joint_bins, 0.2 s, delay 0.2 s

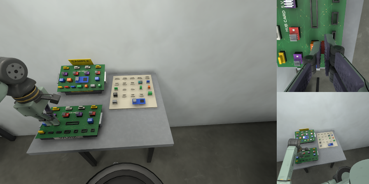R joints -93 98 77 116 76 98 77, 578 238 91, 0 -1 -100, -98 20 0, 4. Torso joints 617. Base. Camera 233 -21 528, 67 -18 -72, -26 -96 0

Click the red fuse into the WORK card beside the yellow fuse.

126 126 130 128 130 127 130 0 128 128 128 128
